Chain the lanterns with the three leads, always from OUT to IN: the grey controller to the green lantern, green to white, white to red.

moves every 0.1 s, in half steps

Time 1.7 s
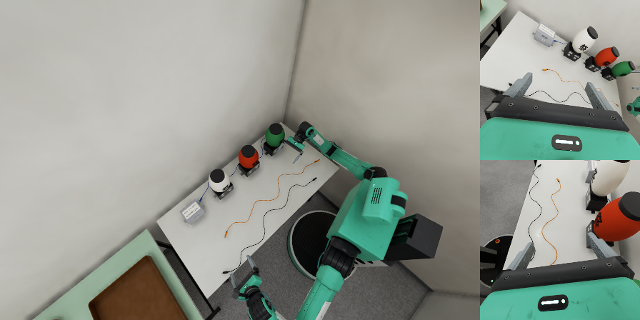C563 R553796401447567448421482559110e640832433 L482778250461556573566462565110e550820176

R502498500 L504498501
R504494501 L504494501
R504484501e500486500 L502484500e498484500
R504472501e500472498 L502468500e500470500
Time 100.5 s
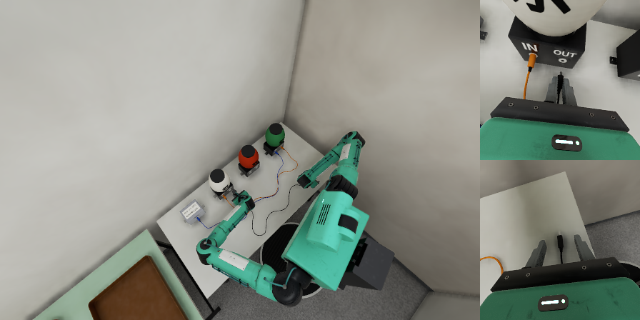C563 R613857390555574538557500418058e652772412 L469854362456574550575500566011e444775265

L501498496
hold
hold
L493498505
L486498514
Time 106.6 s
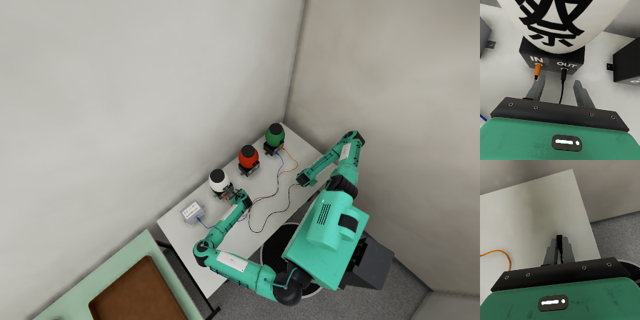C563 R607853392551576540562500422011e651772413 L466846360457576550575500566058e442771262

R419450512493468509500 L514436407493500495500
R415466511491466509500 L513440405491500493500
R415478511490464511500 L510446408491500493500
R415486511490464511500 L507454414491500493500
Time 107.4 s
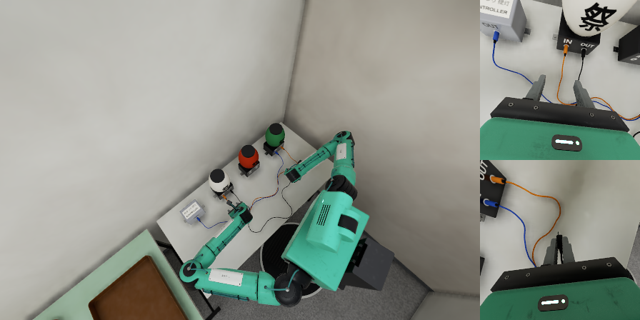C563 R571846397519587545592500461011e641776416 L469830333464583543576500565058e433757240

R418498504493464503500
R421498500495462503500
R424500494498462502500
R426500493500462500500e452518507
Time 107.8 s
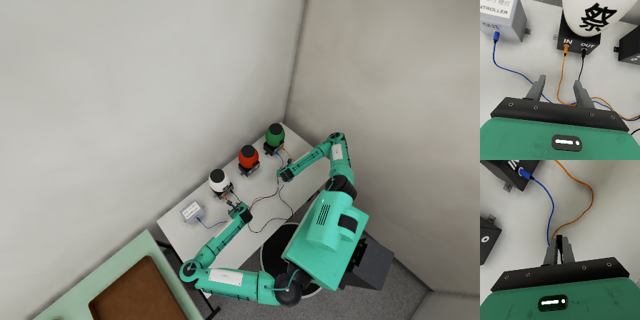C563 R554846397506589545599500488011e632781418 L468830333463583543576500565058e433757240

R429502489502462500500e450516506
R431502489506462501500
R435504486508464501500
R438504482510464502500
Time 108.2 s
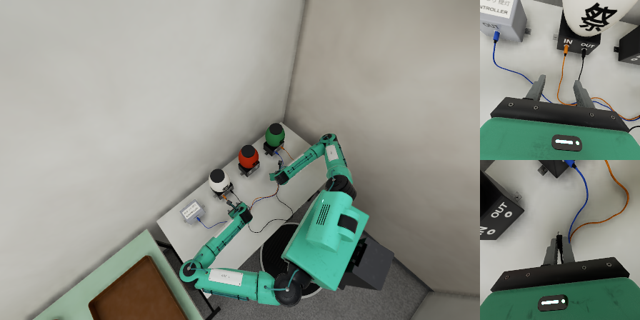C563 R540847396493587549599500515011e622784418 L468830333463583543576500565058e433757240

R440504481512464504500
R443504479514466504500
R442506481515466506500
R440506483515466506500
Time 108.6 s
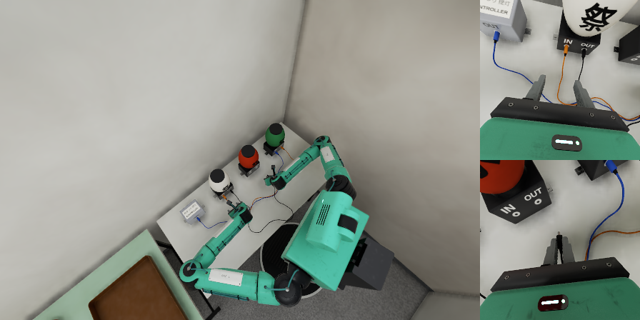C563 R527849392477581554592500539011e614788418 L468830333463583543576500565058e433757240

R437508486513464508500
R430510493511464508500
R427512503509468507500
R427514511507472505500
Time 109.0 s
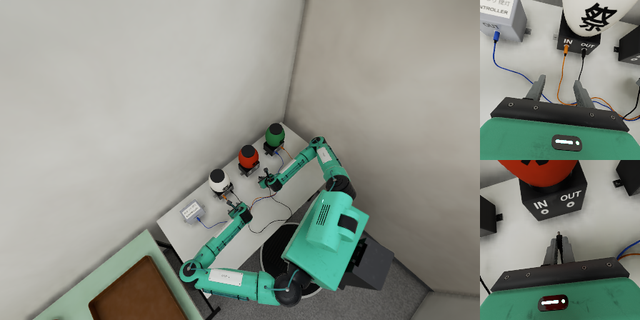C563 R512851392461576552580500560011e607790417 L468830333463583543576500565058e433757240

R443512515505480505500
R461506516504488503500
R482502509
hold
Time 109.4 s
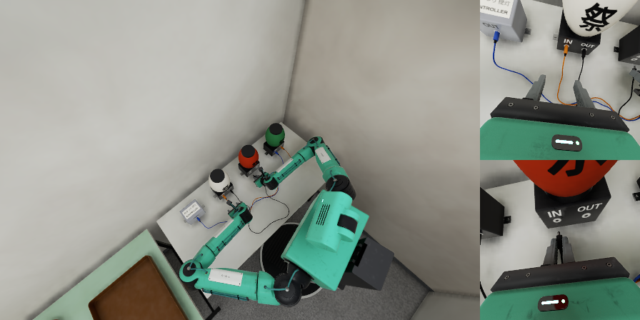C563 R505853395456574551575500566011e604790417 L468830333463583543576500565058e433757240

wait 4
R502498500 L500498500
hold
hold
hold
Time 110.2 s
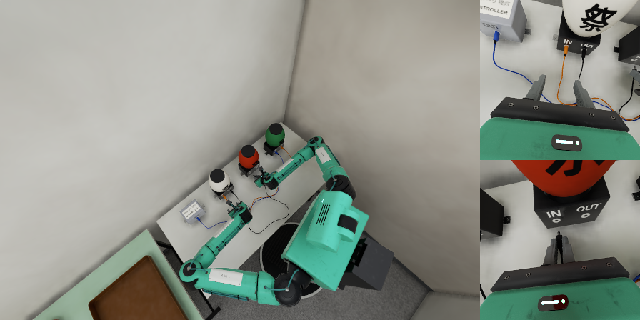C563 R505853395456574551575500566011e604790417 L468830333463583543576500565058e433757240

R493500505
R484502514 L502500498
R479500519
R481498519
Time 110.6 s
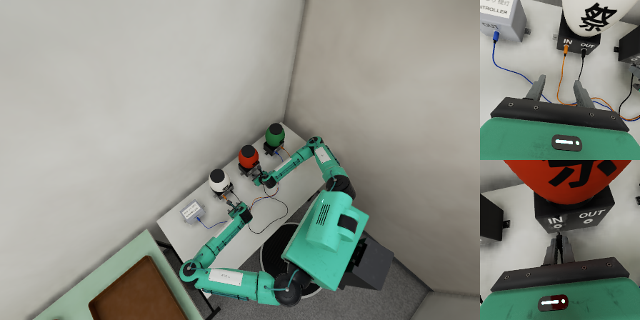C563 R502854398456574551575500566011e603790417 L468830334463583543576500565058e433757240

R488498514
R490498511
R493498507
R493496507
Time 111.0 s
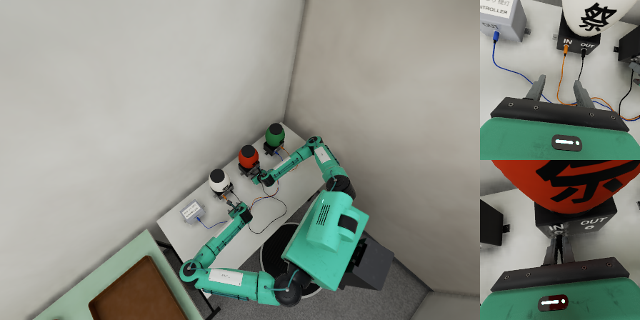C563 R500853400456574550575500566011e602789418 L469830333463583543576500565058e433757240

R490498511
R490498511
R490500511
R490500511
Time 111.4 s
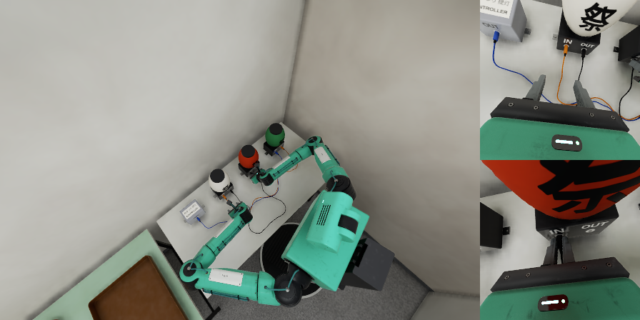C563 R499853401456575550575500566011e601789418 L469830333463583543576500565058e433757240

hold
R490500513502500502500
hold
hold
R495500505
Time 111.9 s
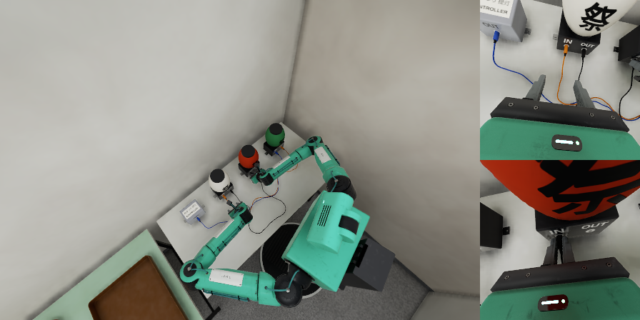C563 R499853401457575550575500566011e601789418 L469830333463583543576500565058e433757240

R500500502
R502500498
R505500497
hold
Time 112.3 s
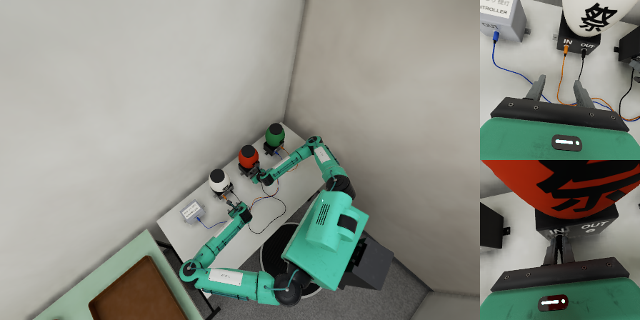C563 R499853401456574550575500566011e602789418 L468830334463583543576500565058e433757240

hold
R502498498500500500540
R500498498500500500540
R500498498500500500540
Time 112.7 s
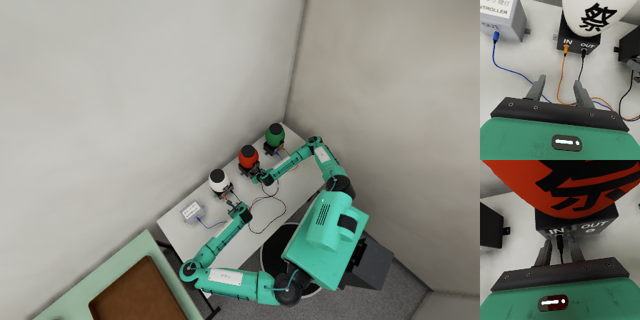C563 R499853401455574550575500566045e602789418 L468830334463583543576500565058e433757240

R500498498500500500524
hold
hold
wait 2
R509484491
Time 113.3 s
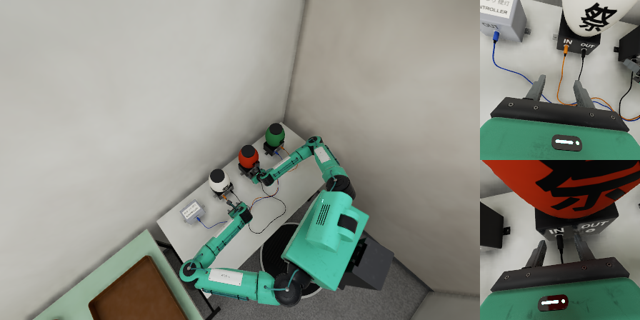C563 R499853401455574550575500566058e602789418 L468830334463583543576500565058e433757240

R517466480498500498500
R530448466497500495500
R537438455495500495500e504476511
R544434448493502495500
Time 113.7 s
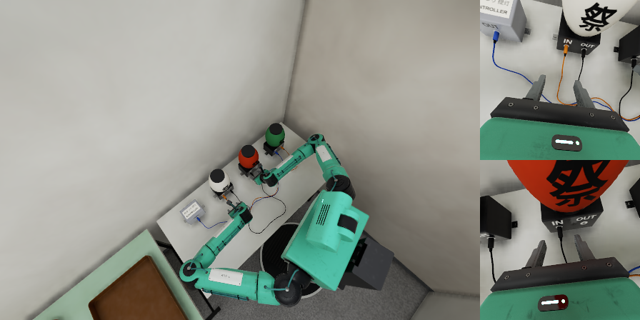C563 R506843394458577548575500566058e604786419 L468830333463583543576500565058e433757240

R546434448491502493500
R542442450491500491500
R537450455491500493500
R530464466493500493500 L500498498
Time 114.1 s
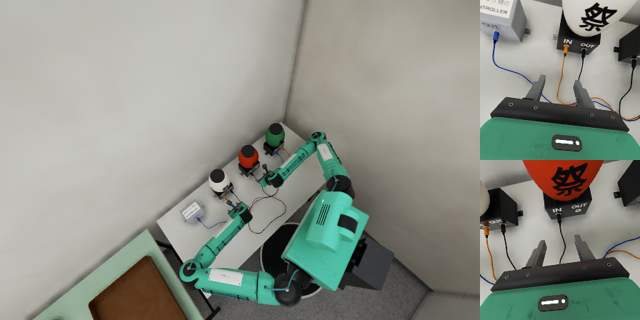C563 R514831384462582543575500566058e605782421 L468830333463583543576500565058e433757240

R520474477
R510486487498500498500
hold
hold
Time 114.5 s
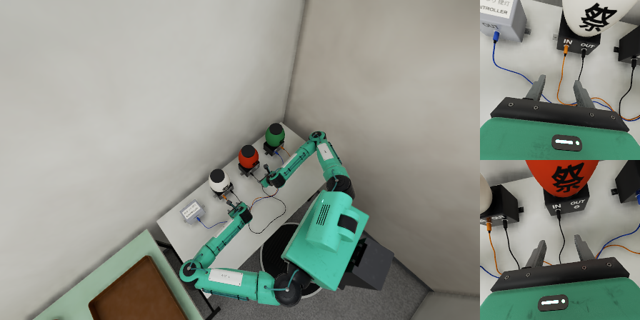C563 R516829382463583542575500566058e605781421 L468830333463583543576500565058e433757240

hold
hold
hold
hold
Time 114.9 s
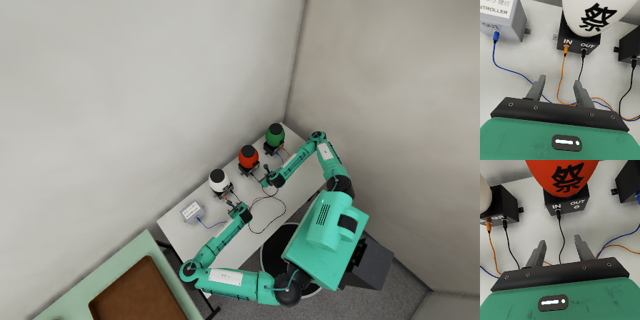C563 R516829382463583542575500566058e605781421 L468830333463583543576500565058e433757240

hold
hold
hold
hold
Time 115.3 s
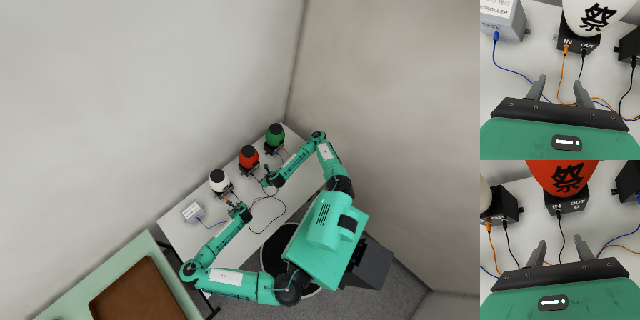C563 R516829382463583542575500566058e605781421 L468830333463583543576500565058e433757240

done
